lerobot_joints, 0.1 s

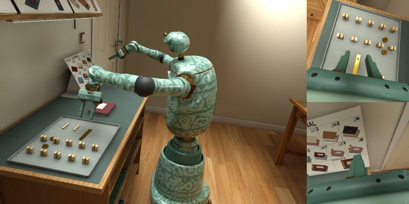R joints 91 77 -62 106 -136 66 17, 633 -437 225, 85 -1 -53, -2 -100 -1, 0. L joints 122 53 -109 92 -155 128 73, 569 438 128, 7 56 -82, 99 -12 1, 42. Torso joints 223. Base. Camera 272 1443 632, -1 -93 -37, -99 -3 11
{"right_j1.pos": 91.4, "right_j2.pos": 76.7, "right_j3.pos": -61.8, "right_j4.pos": 105.7, "right_j5.pos": -136.1, "right_j6.pos": 66.1, "right_j7.pos": 16.8, "right_grip.pos": 0, "left_j1.pos": 121.6, "left_j2.pos": 52.6, "left_j3.pos": -109.0, "left_j4.pos": 92.0, "left_j5.pos": -155.1, "left_j6.pos": 127.9, "left_j7.pos": 72.7, "left_grip.pos": 38, "t1.pos": 222.5, "forward.pos": 0.0, "left.pos": 0.0, "turn_left.pos": 0.0}

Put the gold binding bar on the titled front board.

{"right_j1.pos": 91.6, "right_j2.pos": 76.4, "right_j3.pos": -61.9, "right_j4.pos": 105.8, "right_j5.pos": -136.6, "right_j6.pos": 66.5, "right_j7.pos": 16.9, "right_grip.pos": 0, "left_j1.pos": 121.4, "left_j2.pos": 52.7, "left_j3.pos": -108.9, "left_j4.pos": 91.8, "left_j5.pos": -155.0, "left_j6.pos": 127.6, "left_j7.pos": 72.7, "left_grip.pos": 38, "t1.pos": 222.5, "forward.pos": -7.4, "left.pos": -28.3, "turn_left.pos": -1.5}
